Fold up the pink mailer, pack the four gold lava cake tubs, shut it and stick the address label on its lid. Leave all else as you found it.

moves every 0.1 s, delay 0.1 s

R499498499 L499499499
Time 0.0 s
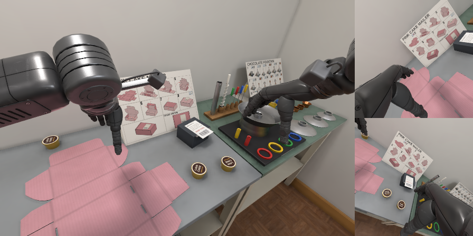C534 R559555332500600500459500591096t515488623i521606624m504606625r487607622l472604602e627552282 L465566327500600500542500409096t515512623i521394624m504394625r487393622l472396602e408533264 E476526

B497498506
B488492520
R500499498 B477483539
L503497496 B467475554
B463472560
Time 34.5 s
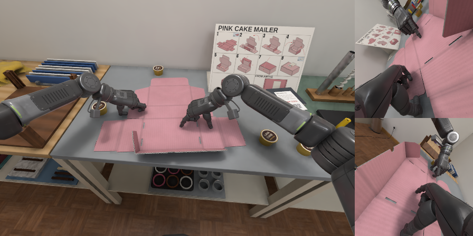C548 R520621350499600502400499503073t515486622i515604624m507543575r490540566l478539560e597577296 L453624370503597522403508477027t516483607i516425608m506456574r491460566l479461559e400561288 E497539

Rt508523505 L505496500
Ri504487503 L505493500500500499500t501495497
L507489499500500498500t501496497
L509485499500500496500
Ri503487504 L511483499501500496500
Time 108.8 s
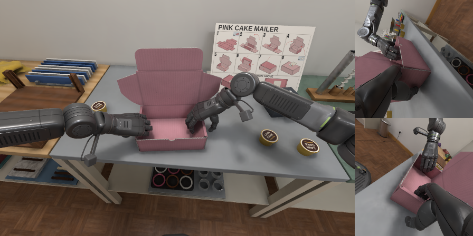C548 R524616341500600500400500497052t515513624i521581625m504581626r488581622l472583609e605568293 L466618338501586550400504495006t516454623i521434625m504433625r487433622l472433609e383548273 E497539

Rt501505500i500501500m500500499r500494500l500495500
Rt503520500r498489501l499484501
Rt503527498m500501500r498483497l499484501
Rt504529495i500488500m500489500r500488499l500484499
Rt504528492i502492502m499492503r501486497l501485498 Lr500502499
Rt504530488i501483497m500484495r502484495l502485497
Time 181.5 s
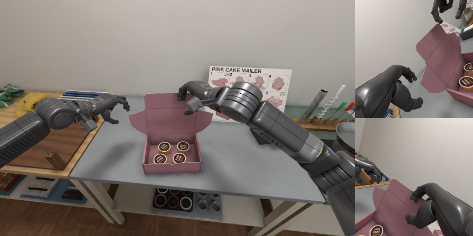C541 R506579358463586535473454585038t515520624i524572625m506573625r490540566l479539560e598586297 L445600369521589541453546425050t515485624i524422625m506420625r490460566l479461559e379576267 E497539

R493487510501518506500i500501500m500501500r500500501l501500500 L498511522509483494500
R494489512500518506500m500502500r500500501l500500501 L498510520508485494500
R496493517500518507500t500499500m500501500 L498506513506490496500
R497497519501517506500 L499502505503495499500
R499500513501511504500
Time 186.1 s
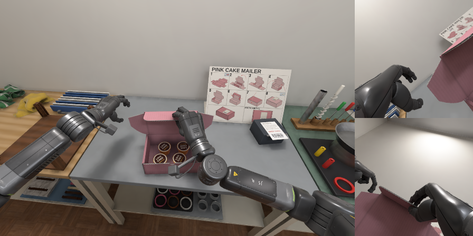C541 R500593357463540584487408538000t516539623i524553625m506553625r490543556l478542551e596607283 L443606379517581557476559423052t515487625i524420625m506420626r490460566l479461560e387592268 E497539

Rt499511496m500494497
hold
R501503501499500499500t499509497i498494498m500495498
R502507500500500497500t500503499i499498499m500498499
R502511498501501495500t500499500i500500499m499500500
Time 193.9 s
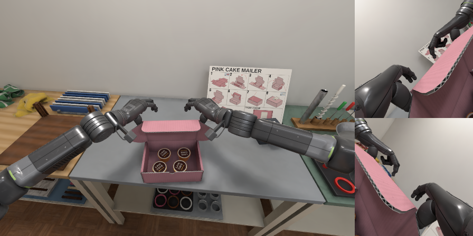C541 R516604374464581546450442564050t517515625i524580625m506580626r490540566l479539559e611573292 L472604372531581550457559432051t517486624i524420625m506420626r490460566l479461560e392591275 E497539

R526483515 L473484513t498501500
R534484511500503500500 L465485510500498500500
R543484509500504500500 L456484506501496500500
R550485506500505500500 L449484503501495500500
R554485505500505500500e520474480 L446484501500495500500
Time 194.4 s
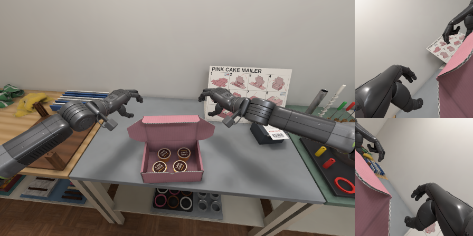C541 R533597380466581548453441566052t515513624i524580625m506580626r490540566l479539559e617564289 L455597377529581551459559430052t515487624i524420625m506420626r490460566l479461560e385581273 E497539

R546493492500504500500e520486476 L454493489500496500500
R528508470501502501500e522509467 L473508468501497499500
R513520452502501501500e522525460 L489521452502499499500
R508523446502500501500e520528456 L496523446502500499500
R503523447502499501500e515524459 L502524447502501499500
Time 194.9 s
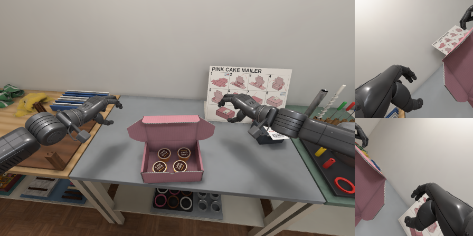C541 R549599369468580551457440567052t515513624i524580625m506580626r490540566l479539559e628563275 L439599364528579554463561430052t515487624i524420625m506420626r490460566l479461560e374577258 E497539

R495525450502498501500e510522465 L509526450501502499500
R486527452501497501500e506520472 L518528453501503499500
R479529454501497501500e502522478 L524528457501504499500
R474529456501496501500 L529529458501504499500
R471529457501496501500 L531528460501504499500
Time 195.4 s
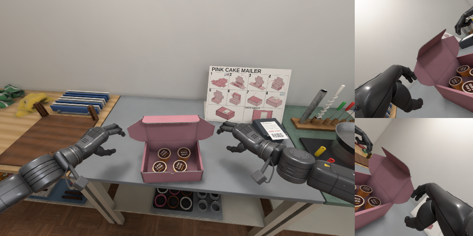C541 R544612345464578552456437564052t515513624i524580625m506580626r490540566l479539559e633574259 L446613341531577555462564433052t515487624i524420625m506420626r490460566l479461560e372587239 E497539

R468528461501496501500 L534528463501503499500
R464527466502497501500 L539527469502503499500
R458526473502498501500 L544527476502502499500
R453526479502499502500 L548526483502501498500
R460521490e473539505 L540521493
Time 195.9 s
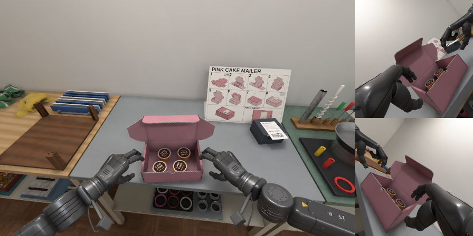C541 R526626328460575552454434560052t515513624i524580625m506580626r490540566l479539559e627591254 L466626325535575556460566437052t515487624i524420625m506420626r490460566l479461560e383606227 E497539

R476514502e481522509 L524514504
R490506513e490508511 L509506513
R497504516500500500500e494503510 L502503516500500500500
R498501515 L500501516
R499500514 L499500514
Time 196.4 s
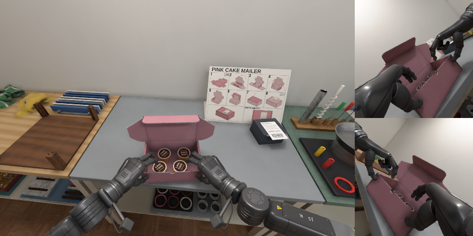C541 R517632330459574553455433559052t515513624i524580625m506580626r490540566l479539559e619603257 L475632328536574557460567437052t515487624i524420625m506420626r490460566l479461560e395617229 E497539

R499499514 L499500514
R500500515t499501501 L499500515
R500500515 L500500515
R500500515 L500500515
R500499512 L500499512
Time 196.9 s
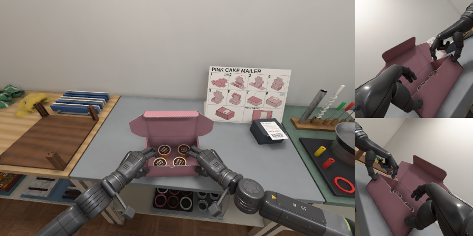C541 R516632337459574553455433559053t515513625i524580625m506580626r490540566l479539559e617603261 L475632335536574557460567437052t515487624i524420625m506420626r490460566l479461560e395616235 E497539

R500500507 Lt500499500
R504495501500501500500 L495495500500499500500
R513488496500502500500 L487488495501498500500
R524481497501506500500 L476482495501495500500
R534479502501510500500 L466479499501491499500
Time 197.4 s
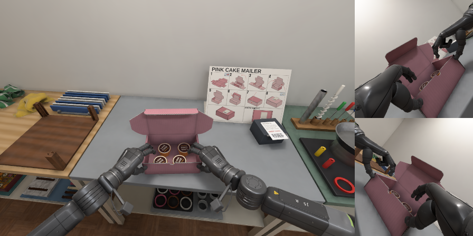C541 R520629338460574554456433560052t515513625i524580625m506580626r490540566l479539559e618601262 L472629336535574558462568437052t515487624i524420625m506420626r490460566l479461560e394615236 E497539

R540478508501513501500e518480487 L458478505501487499500
R545478513502515501500e518478489 L453478510501485499500
R544479519502515501500e514481492 L455479516502484500500
R540480525502515500500 L458480522502484500500
R530481533501514500500 L467481531502486499500
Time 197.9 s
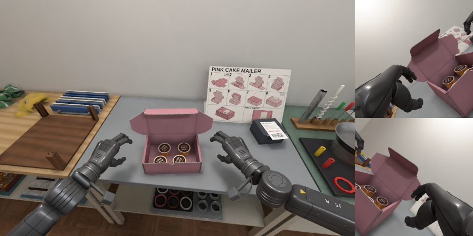C541 R541618345473572563472431567052t515513625i524580625m506580626r490540566l479539559e626591257 L450618341521572566478570432052t515487624i524420625m506420626r490460566l479461560e390613229 E497539

R519484541502512500500 L477483540502488499500
R510486549502511501500 L486485548502489500500
R505487554502510501500e479511533 L492486553502490500500e522508546
R500488551501509500500 L497488551501491500500
R494490543501507500500 L502490544501492500500
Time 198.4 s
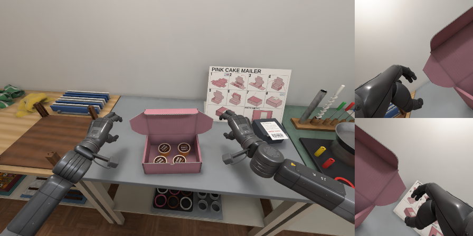C541 R549611368485570570486429569052t515513625i524580625m506580626r490540566l479539559e622593265 L440611363508570571492572431052t515487624i524420625m506420626r490460566l479461560e397617243 E497539

R487492531501506500500 L510493532501494500500
R482495519501505500500 L517495520501495500500
R483497508 L516497509
R490498502501502500500 L510498503501498500500
hold
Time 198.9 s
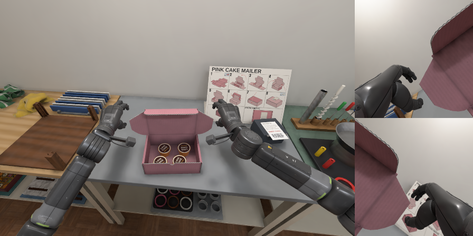C541 R542608379491570571492429569052t515513625i524580625m506580626r490540566l479539559e610598277 L445608375502569572498572431052t515487624i524420625m506420626r490460566l479461560e410620257 E497539

hold
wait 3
R499498498t500494500i500506500m500506500 L501498498t500505500i500494500m500495500
R498498497t500489500i500511500m500511500 L503497497t500511500i500489500m500489500
R496497496t500484500i500516500m500516500 L504497497500501500500t500516500i500484500m500484500
R496497496t501486500i500513500m500513500 L504497498t500514500i500487500m500486500
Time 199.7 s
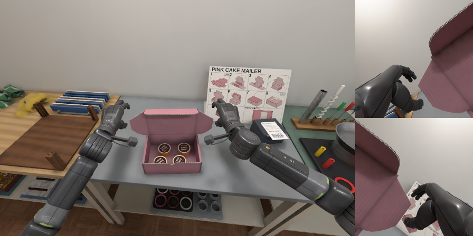C541 R542608379492570571492428569061t514509625i524585626m506585626r490540566l479539559e609599278 L446608375502569573499573431060t515491624i524415626m506415626r490460566l479461560e411621257 E497539

R496496496t501491499 L504497498
R496496496 L505496497
R496496497 L505496497i500499500
R496497497 L505497498
R495497498 L505497499
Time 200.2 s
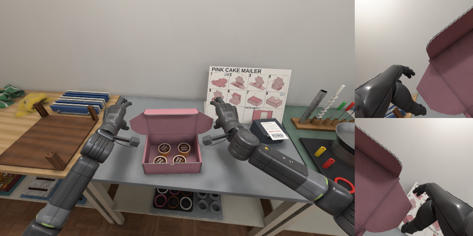C541 R540607378492570571492428569088t515495624i524599626m506598626r490540566l479539559e609599278 L448607374502569572498572431088t515505624i524402626m506401626r490460566l479461560e412621258 E497539

R494497498 L506497500
R493496499500501500500 L506496500
R493496499 L506497499
R493497497 L506497496
R493497494500499500500 L507498494500501500500
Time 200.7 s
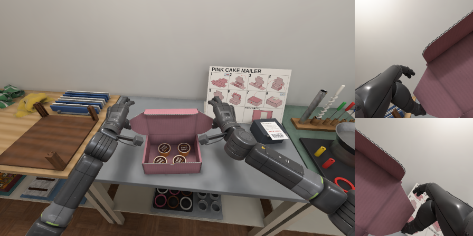C541 R537606377492570571493428569089t515495624i524599626m506598626r490540566l479539559e606600280 L451606374502569572498572431088t515505624i524401626m506401626r490460566l479461560e414621259 E497539

R492498491e500499501 L508498492
R491499490500498500500t502501501 L509499490500502500500
R489499490500497500500t503501501 L511499489500504500500t502500500
R488499489500495500500 L511500490500505500500t503500500
R487499489500494500500t504502501 L512499490500506500500
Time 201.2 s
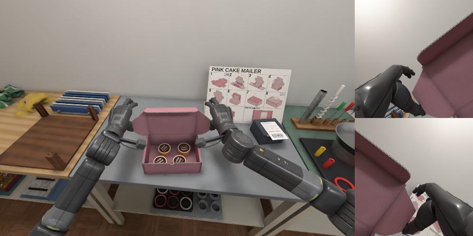C541 R533606374491570571491428569089t513494624i524599626m506598626r490540566l479539559e606600280 L455606371504569572496572431088t513505624i524401626m506401626r490460566l479461560e415622258 E497539

R487500490500494500500t505502501 L512500491500506499500
R491500493500496500500 L508500494t504500501
L504500497
Rt505502500 L501499499500500500500t504500500
R499499500
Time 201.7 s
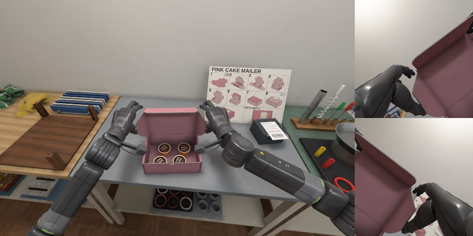C541 R529606370485570570485429568088t514495625i524599626m506598626r490540566l479539559e607600279 L460606368510569572491572432089t514505625i524401626m506401626r490460566l479461560e413622257 E497539

hold
Lt503500500
Rt503501500
R495498500500497500500 L505498500499504500500
R490497500499493500500 L512497500498509500500
R486497500498490500500 L516496500497512501500t503500500
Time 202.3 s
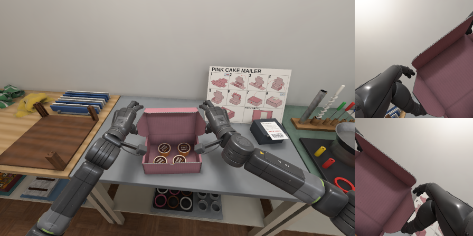C541 R528606370484570570484429568088t516495624i524599626m506598626r490540566l479539559e607600279 L461606368511569571489572431089t515505624i524401626m506401626r490460566l479461560e412621257 E497539

R485497500497489500500 L518497500497513501500
R484497499497489499500 L518496501497512501500
R484496499497490499500t502501501 L518496501497511501500
R484497500498491499500 L519496502497510501500t502497501i500501500
R485497501498492499500t502502501i500498500 L518497503498509500500
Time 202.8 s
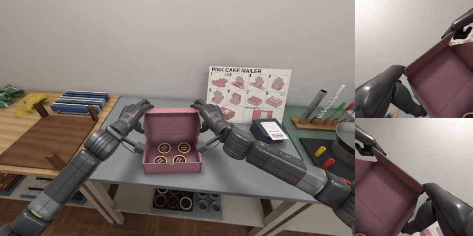C541 R520605370473573563471432567089t516494624i524600625m506598626r490540566l479539559e608595283 L470605368524573564474568432091t515507624i524401625m506401626r490460566l479461560e405613264 E497539

R484497501498493499500t502503501 L513497503498506500500t502496501
R485497502498494500500e496490512 L506498501
R488498501499495500500 Lt502496501
Rt501504500 Lt502496501
hold
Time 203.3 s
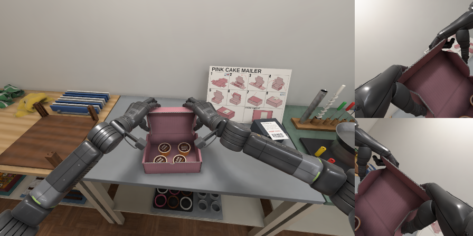C541 R514604371468576557462435566089t515494625i523598625m506598626r490540566l479539559e607590288 L475604369528575559467566432089t516506624i524402625m506401626r490460566l479461560e403609269 E497539

hold
Rr499500500 Lr499500500
R498498498 L501499498t501496501
R504498499 L495498499e493494499
R511498500500499499500i501500500 L488498499e487490498
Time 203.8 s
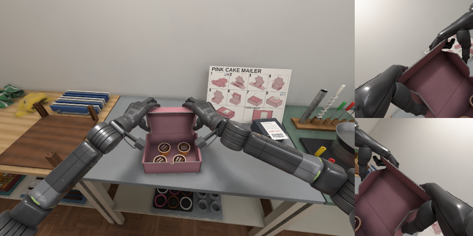C541 R514604371467576556462434565088t515495624i523598625m506598626r490540566l479539559e607590288 L475604369529575559468566432088t516505625i524402625m506401626r490460566l479461560e403609269 E497539

R518497503499499499500 L482498502500501501500e483487498
R520498506499498499500t501502501 L480498505499502501500
R520497510498496499500 L480497508498504501500t500499500
R517498510498496498500 L482498509498504501500
R511497506t501500500i499500500 L488498505
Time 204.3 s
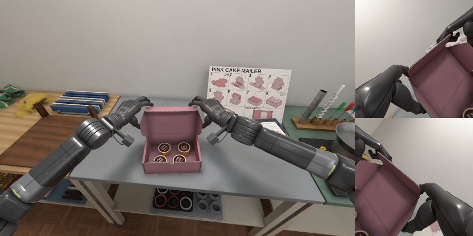C541 R522604374466577553458437565086t516497625i524598625m506598626r490540566l479539559e612584286 L466603372530577557464564432086t516502625i524402625m506401626r490460566l479461560e395602269 E497539

Rt499498500 L496499501t499502500
hold
hold
R499499500500499500500i500498500 L500499500499500501500t500501500i500501500
R499500501499499500500t500506499i500492500m500494499 L501500501499501501500t500495500i500506500m500506500
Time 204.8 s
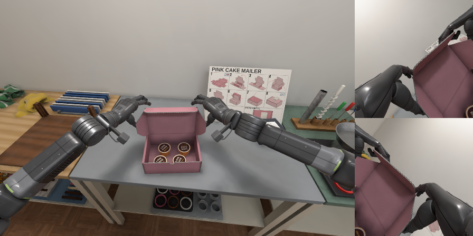C541 R524603375466578553457437565088t515495625i523598625m506598626r490540566l479539559e614581286 L464603373530577556463564432088t515504625i524402625m506401626r490460566l479461560e393598269 E497539

R498500502499499500500t500510499i500487500m500489499 L501500501499502501500t500490500i500512500m500511500
R498500502499499499500t500510500i500487500m500488500 L501500501i500511500m500511500
R498499501499498499500t500511500i500489500m500488500 L501499501499501500500t500492499i500511500m500511500
R499499501t500505500i500495500m500495500 L502500501499501500500t500492499i500505500m500505500
R499500501499498499500t500504500i500497500m500495500 L502499501499502501500t500492500i500505500m500505500
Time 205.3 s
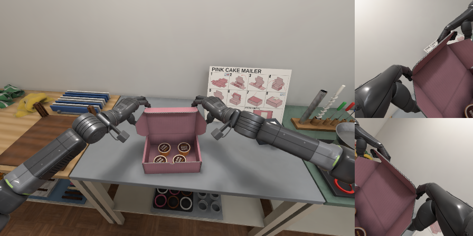C541 R523604376465579550455439565060t515508625i523582625m506584625r490540566l479539559e613579288 L465604373531579554461562432063t515493625i524416626m506415626r490460566l479461560e392596271 E497539

R498500501t500503500 L502499501t500497500m500504500
R498499501t500501500m501500500 L501499501499502501500i500501500m500502500
R498500501499499500500t500508500i500495500m500497500r500500499l500500499 L501500501t500495500i500503500m500503499r500500499l500500499
R499499501499498499500t501516498i500491499m500492498r500500497l500500497 L501499501499501500500t501490499i500506500m500505499r500500497l501500497
R498499500499498499500t501521497i499490499m500489498 L502500500499501500500t501487498i500507499m500507498
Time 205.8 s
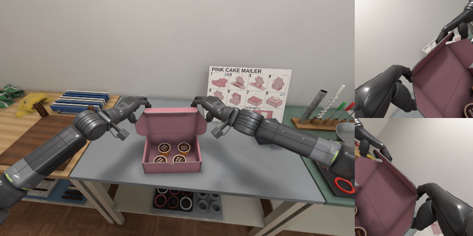C541 R522604377465580548453440565051t515513625i523578625m506580625r490540566l479539559e613577289 L465604374531580552458560432052t515487625i524420626m506420625r490460566l479461559e392594273 E497539

R497500499t500497500i500504500m500502500r500500501l500500501 L503500500t500502500i500498500m500499500r500500501l500500501
R495500499t500489501l500500502 L504499499500501501500t500507501l500500502
R494499498500499500500t500483502m500507502l501499502 L506499498t500510501
R493499497t501489501 L507499497t500504500
R491499496t501493500l500500501 L509499497
